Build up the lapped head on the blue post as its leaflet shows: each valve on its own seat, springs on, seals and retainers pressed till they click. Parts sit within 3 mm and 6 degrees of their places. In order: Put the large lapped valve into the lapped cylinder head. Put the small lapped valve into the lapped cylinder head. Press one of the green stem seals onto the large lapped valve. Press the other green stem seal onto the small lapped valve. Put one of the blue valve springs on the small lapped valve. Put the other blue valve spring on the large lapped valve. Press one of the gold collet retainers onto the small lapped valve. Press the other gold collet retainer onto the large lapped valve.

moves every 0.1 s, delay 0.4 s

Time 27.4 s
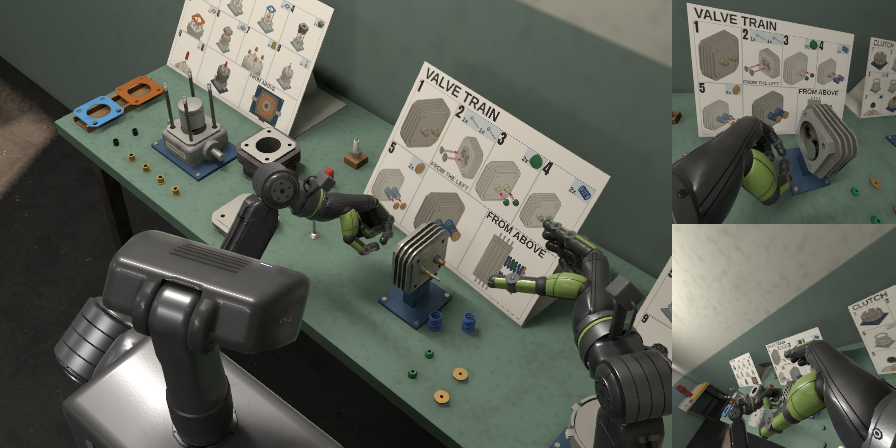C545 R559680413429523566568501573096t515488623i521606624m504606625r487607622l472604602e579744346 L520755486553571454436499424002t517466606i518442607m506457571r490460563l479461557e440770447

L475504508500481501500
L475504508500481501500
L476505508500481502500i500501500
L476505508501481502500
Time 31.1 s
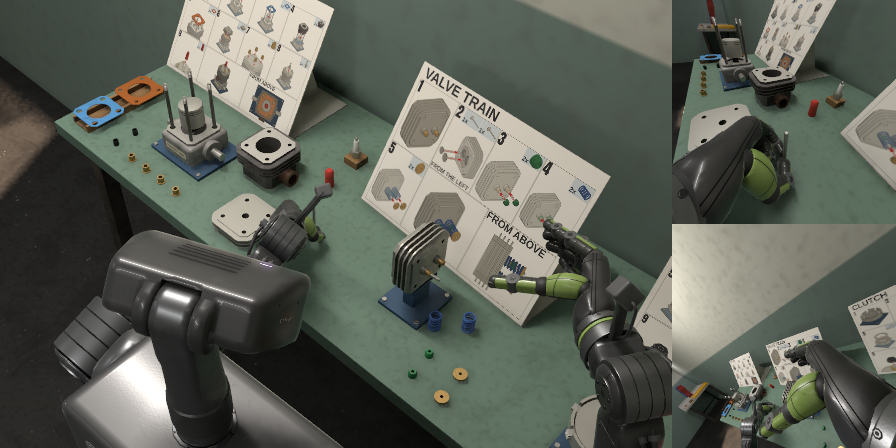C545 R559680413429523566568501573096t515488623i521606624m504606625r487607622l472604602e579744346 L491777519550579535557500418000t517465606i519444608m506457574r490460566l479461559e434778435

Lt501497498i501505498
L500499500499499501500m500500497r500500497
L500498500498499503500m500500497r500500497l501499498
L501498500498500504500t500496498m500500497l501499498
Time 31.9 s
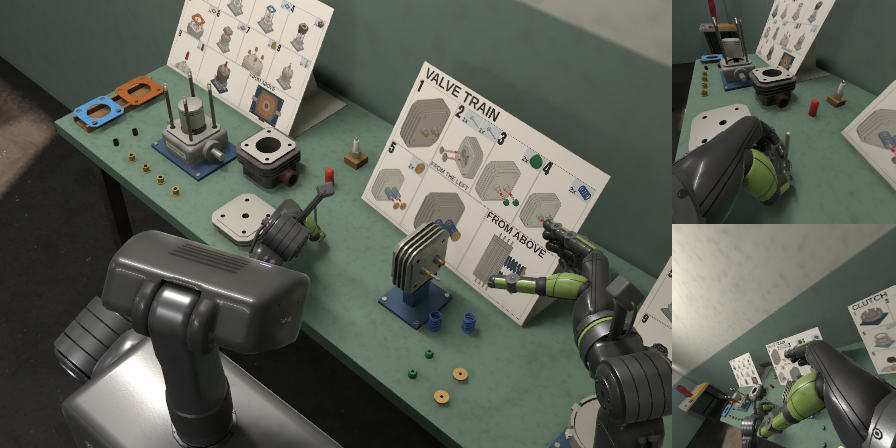C545 R559680413429523566568501573096t515488623i521606624m504606625r487607622l472604602e579744346 L491777519549580534558500419000t518464606i519448608m507457570r491460562l479460556e435778436

L500498500497500504500i501504497m500499498r500499499l500499499
L500498500498500504500
L500498500498500504500
L500498501497500504500
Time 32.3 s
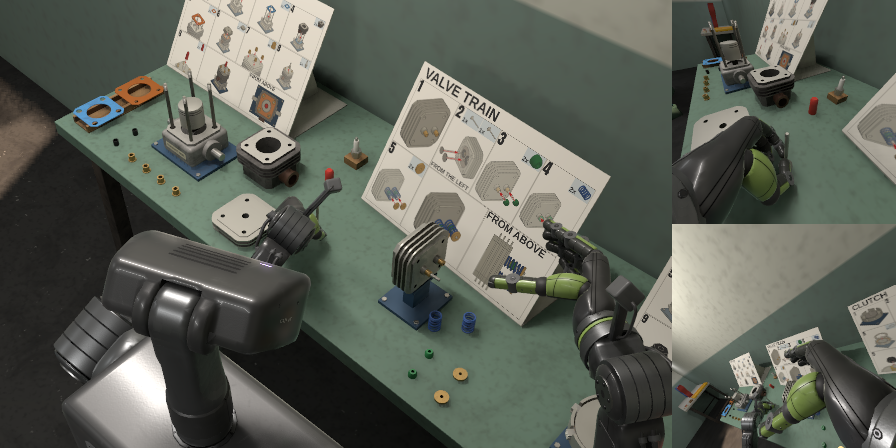C545 R559680413429523566568501573096t515488623i521606624m504606625r487607622l472604602e579744346 L491777519544584531558500418000t517463606i519448608m507457566r490459559l479460553e437776439

L500499501497500504500
L500499500497500503500
L500499500497500503500
L501498500498500504500
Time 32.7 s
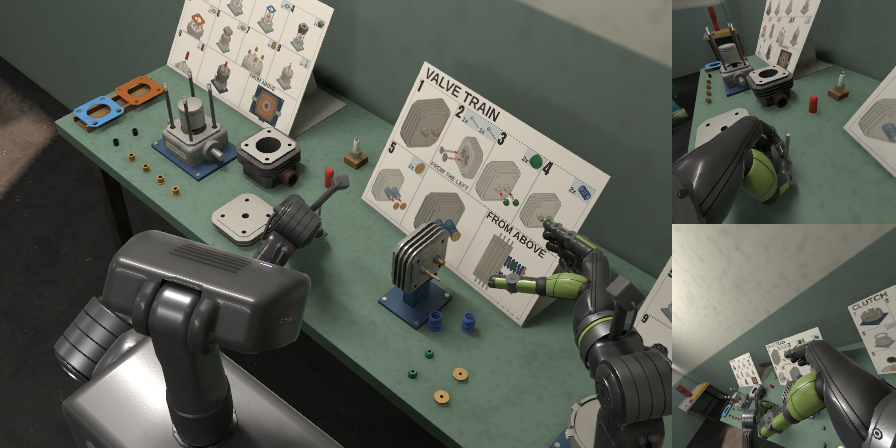C545 R559680413429523566568501573096t515488623i521606624m504606625r487607622l472604602e579744346 L492777519538588528558500418000t517463606i520448608m507456564r490458558l478459553e439774441

L501498500498500504500
L500499500497500504500
L500499500497500504500
hold
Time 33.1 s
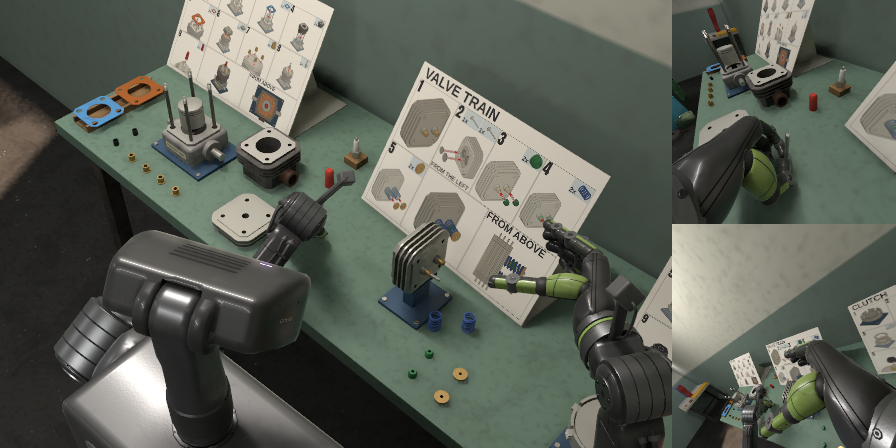C545 R559680413429523566568501573096t515488623i521606624m504606625r487607622l472604602e579744346 L492777520534591524558500418000t517463606i520448608m507456564r490458558l478459552e442772443

L499499500
hold
hold
L500499500499500501500
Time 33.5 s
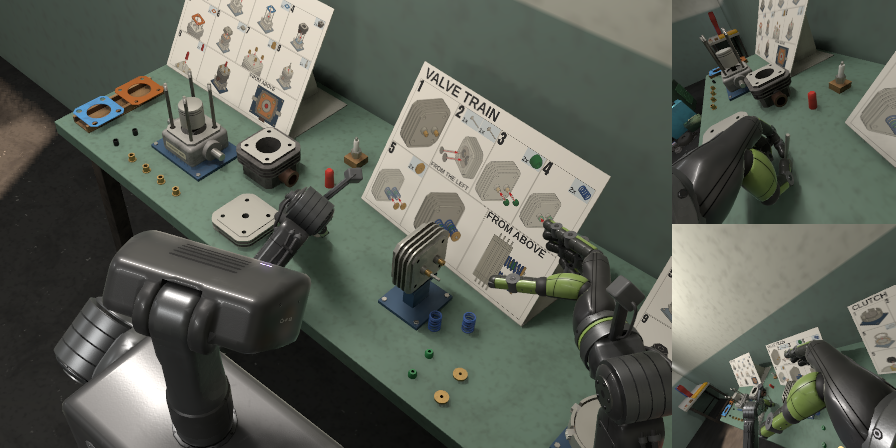C545 R560680413429523566568501573096t515488623i521606624m504606625r487607622l472604602e579744346 L492777520529594520558500418000t517463606i520448608m507456564r490458558l478459553e444770445

L500499500498500503500
L500499500497500504500
L500499501497500504500
L500499500497500504500
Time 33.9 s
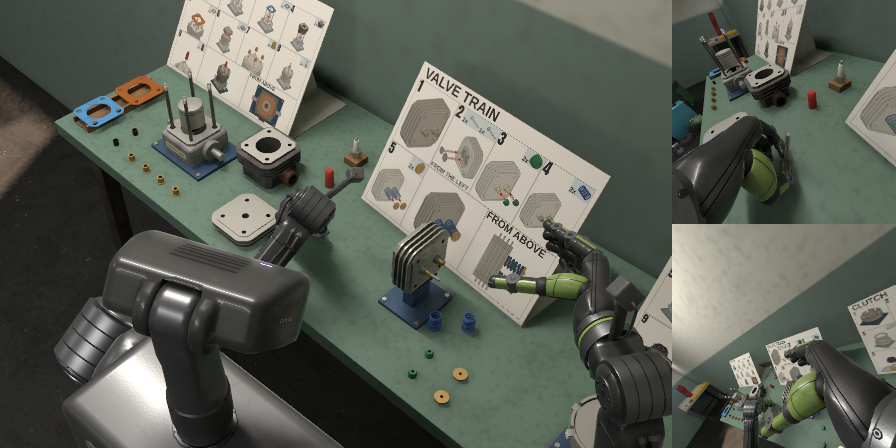C545 R559680413429523566568501573096t515488623i521606624m504606625r487607622l472604602e579744346 L492777520528594520558500418000t517463606i520448608m507456564r490458558l478459553e444770446

L500499500498500504500
L500499500498500504500
L500499501497500504500
L501499501497500504500t502496499i500504498r500499499
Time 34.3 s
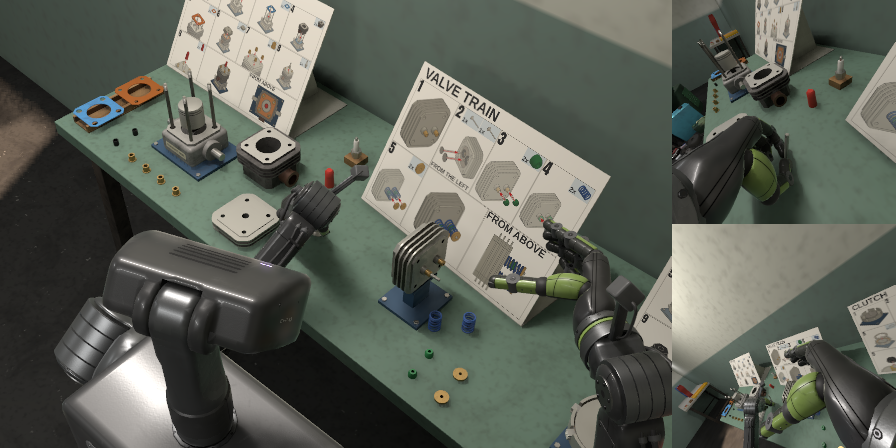C545 R560680413429523566568501573096t515488623i521606624m504606625r487607622l472604602e579744346 L492777520523596516558500418000t517463606i520448608m507456564r490458558l478459553e446768448

L501500500497500504500
L500500500497500503500
L500500500497500503500
L500500500497500504500
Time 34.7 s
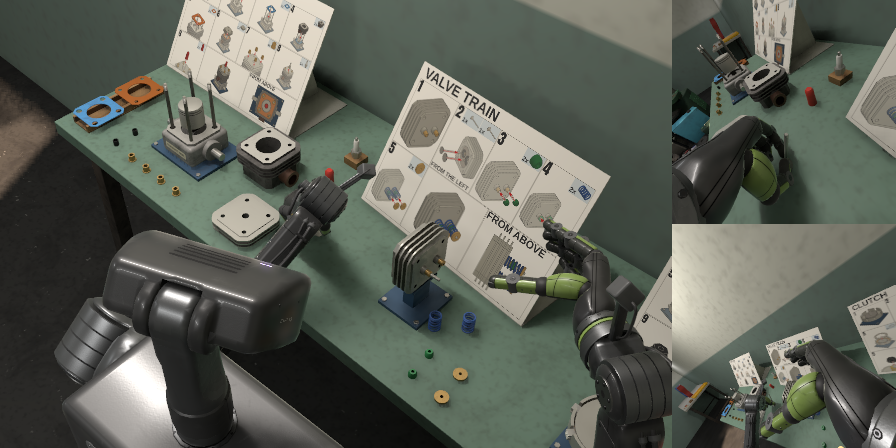C545 R560680413429523566568501573096t515488623i521606624m504606625r487607622l472604602e579744346 L492777520517598512558500418000t517463606i520448608m507456564r490458558l478459552e448766449

L500500500498500504500
L500500501498500504500
L501500501497500504500e504492506
L502501502497500504500
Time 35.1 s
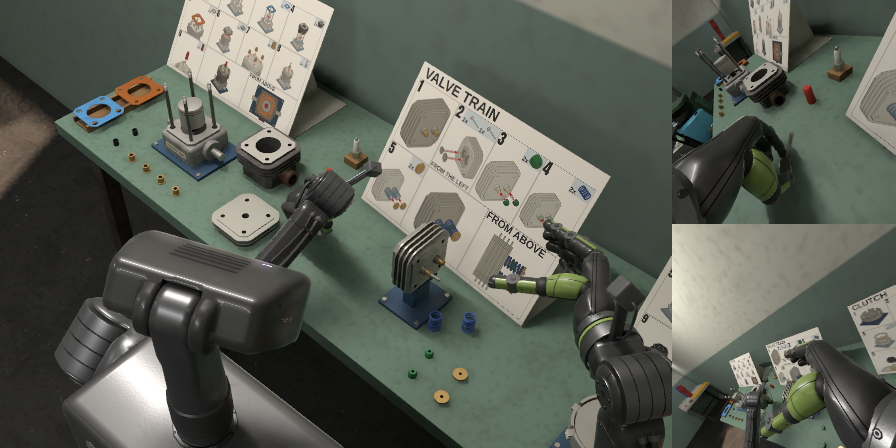C545 R560680413429523566568501573096t515488623i521606624m504606625r487607622l472604602e579744346 L493777520512599508558500418000t519463606i519448608m507456564r490458557l478459552e450764451

L503502503498499504500
L505504503498500503500
L507505504498500503500
L507505506t499497498
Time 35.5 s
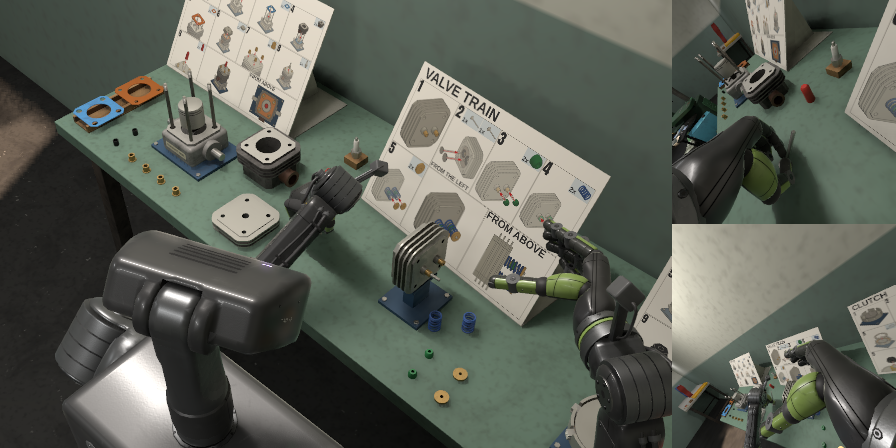C545 R560680413429523566568501573096t515488623i521606624m504606625r487607622l472604602e579744346 L493777521506600505557500418000t519463607i519448608m507456564r490458557l478459552e452761453

L506506505t499497499m500500501
L503504503t499499499i500500499m500500502r500501502l501500501
L501503500t499503500i499493501m500500504r500500504l500501502
Lt499505501i498490502m500500508r500503505l500501504
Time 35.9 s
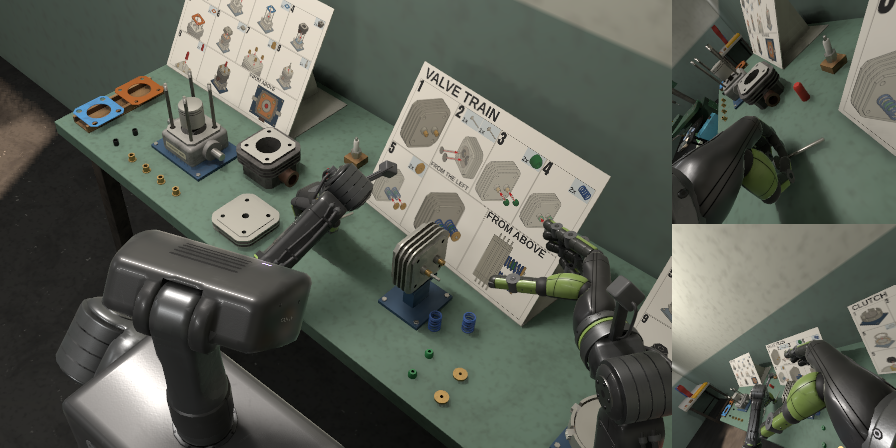C545 R560680413429523566568501573096t515488623i521606624m504606625r487607622l472604602e579744346 L495779522500600500558500418000t519461606i519450607m507456564r490458557l478459552e456758455

Lt499505501i498489502r500501506l500501503
Li498490503m500500505
Lt500502500r500500502l500500502
Li499494503r500500502
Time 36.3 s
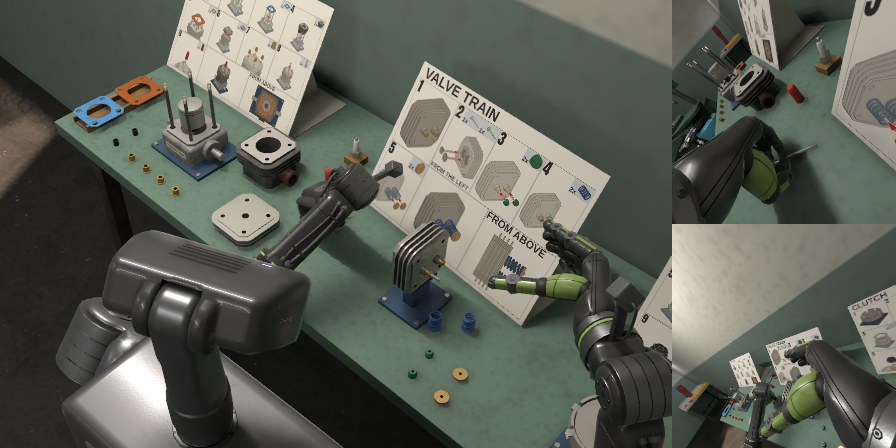C545 R559680413429523566568501573096t515488623i521606624m504606625r487607622l472604602e579744346 L497780523500600500558500419000t518462606i520449606m507456566r490458559l479459553e457757455

Lr500500501l500500502
L498505499i499495504
L498508499
L498508499i499497504l501501501
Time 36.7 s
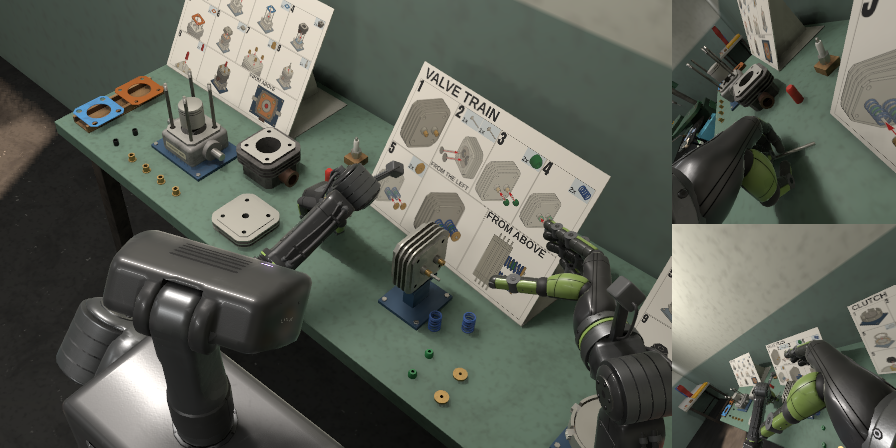C545 R560680413429523566568501573096t515488623i521606624m504606625r487607622l472604602e579744346 L497780524500600501558501418004t517467607i518440606m507456574r490460565l478460557e458757455

hold
Li499497505
hold
hold
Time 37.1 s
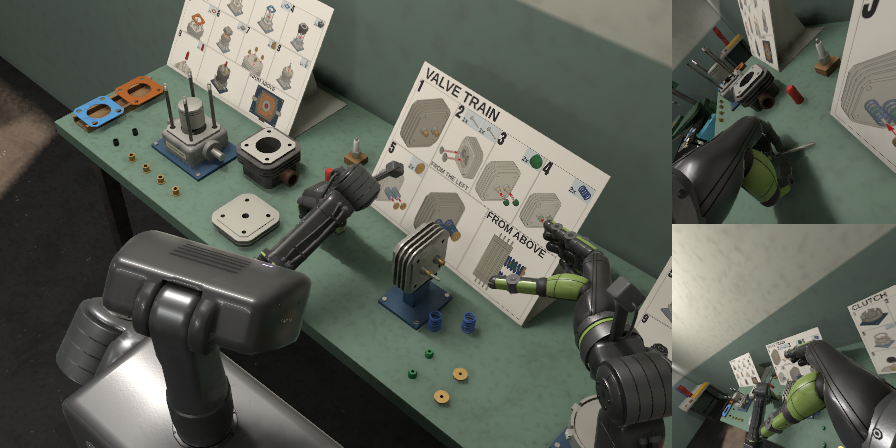C545 R560680413429523566568501573096t515488623i521606624m504606625r487607622l472604602e579744346 L497780524500600501558501418006t517467606i518438606m507456574r490460566l478460559e458757455

Li498497506
hold
L498508497498502500500
L498508497498503500500
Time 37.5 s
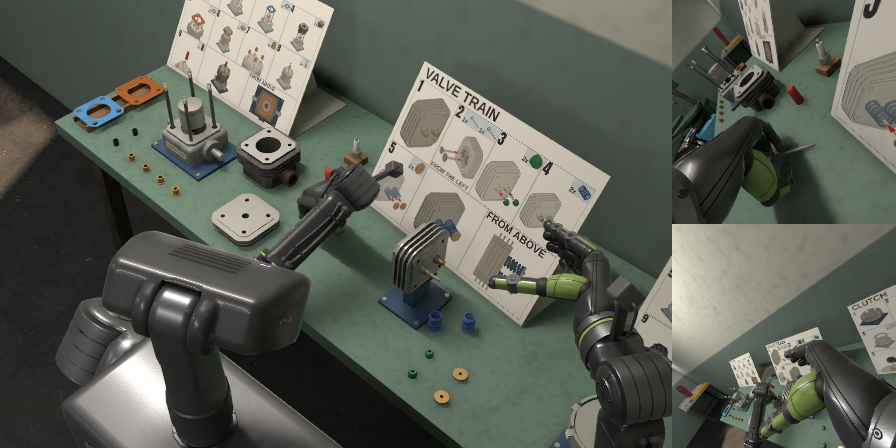C545 R560680413429523566568501573096t515488623i521606624m504606625r487607622l472604602e579744346 L497780524500600502558501419006t517468606i518438606m507456574r490460566l479461559e458756455

L497507498498503500500
L497506498498504500500
L497506498499504500500
L497505498499503500500
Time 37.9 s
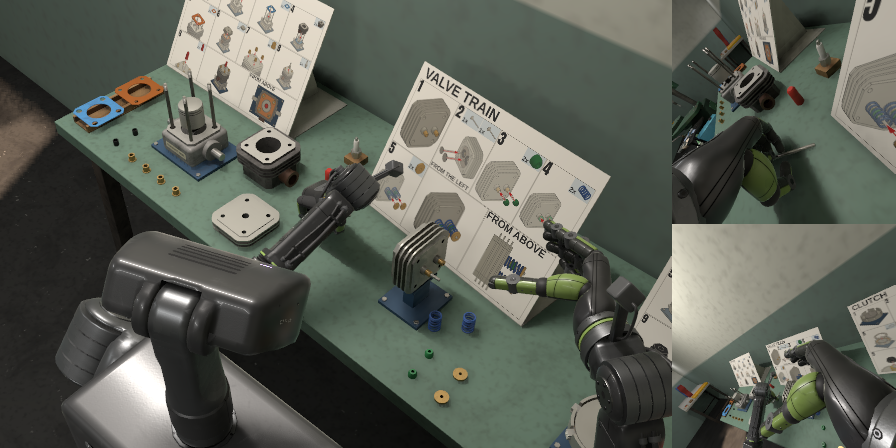C545 R560680413429523566568501573096t515488623i521606624m504606625r487607622l472604602e579744346 L497780524500600502557501418006t517468606i518438608m507456574r490460566l479461559e457757455

L496505498499503500500
L496504498499504500500
L497497500500504500500i500502498
L497497500500503500500i501502497
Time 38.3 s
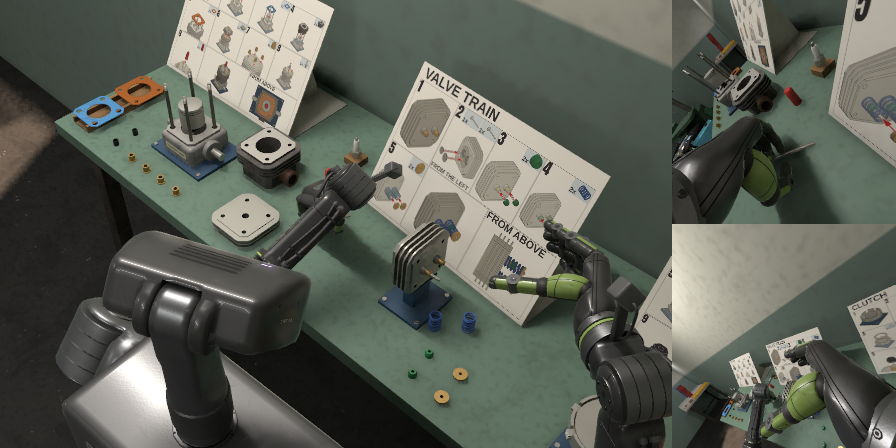C545 R560680413429523566568501573096t515488623i521606624m504606625r487607622l472604602e579744346 L497780524500600501553501415005t517468606i518439608m507456574r490460566l479461559e456757455

L498496500500503499500i501503497
L498497499500503499500i500502498
L498497500500504500500i500501499
L498497500500504500500
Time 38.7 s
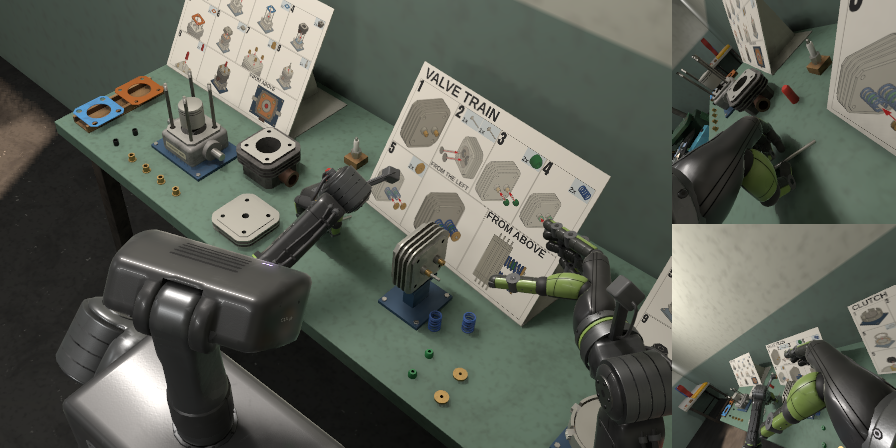C545 R560680413429523566568501573096t515488623i521606624m504606625r487607622l472604602e579744346 L496781524500600500548500412007t517468606i517436612m507456574r490460566l479461559e454759455

L498497500500503500500
L498497499500503500500
L498497499500503500500
L498497500500503500500
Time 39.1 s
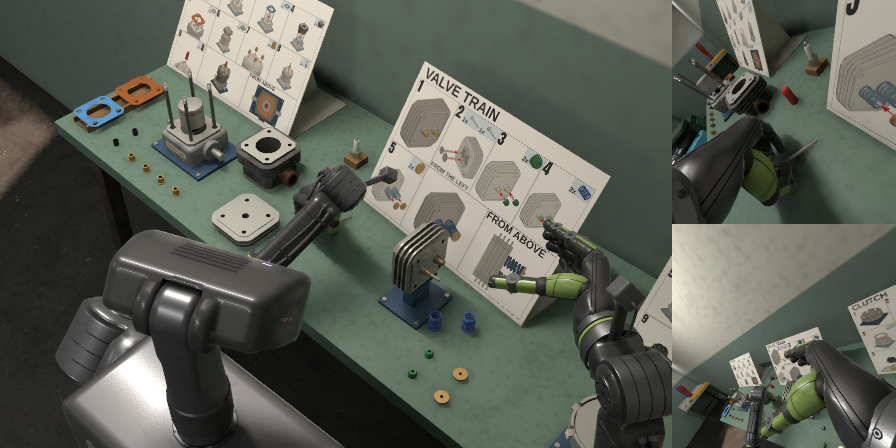C545 R559680413429523566568501573096t515488623i521606624m504606625r487607622l472604602e579744346 L496780524500600500544500410005t517468606i518439608m507456574r490460566l479461559e452759455

L499498500
L499499500500501500500
Lt500496500i500505500
hold
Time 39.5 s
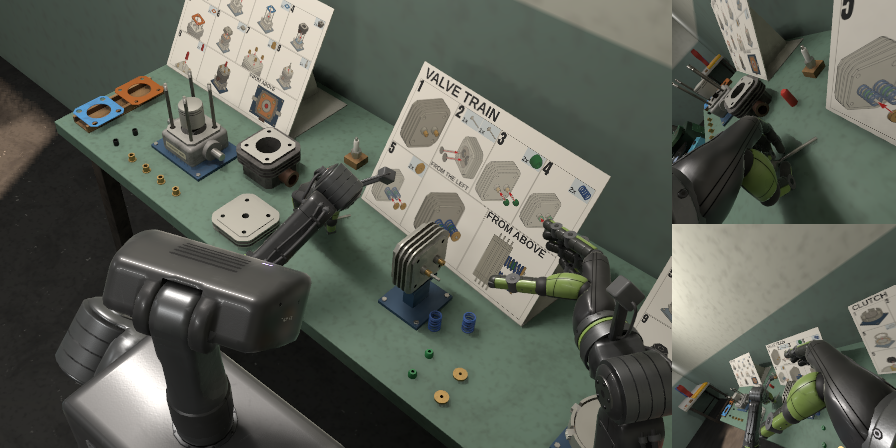C545 R559680413429523566568501573096t515488623i521606624m504606625r487607622l472604602e579744346 L495779524500600500539500408005t517468606i518439608m507456574r490460566l479461559e451760455

Li501505500
Lt500498500i501505500
Lt500498500i501505500
Lt500498500
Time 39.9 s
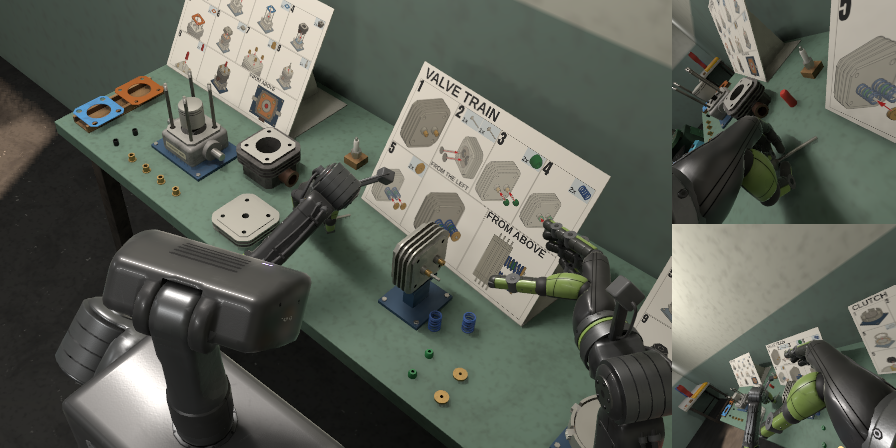C545 R559680413429523566568501573096t515488623i521606624m504606625r487607622l472604602e579744346 L495779524500600500537500407005t517467606i518439608m507456574r490460566l479461559e450760455

L500498499t500497500
L500496499t500496500
L499493499t500495499i500501499
L499489499t500499499i500503499
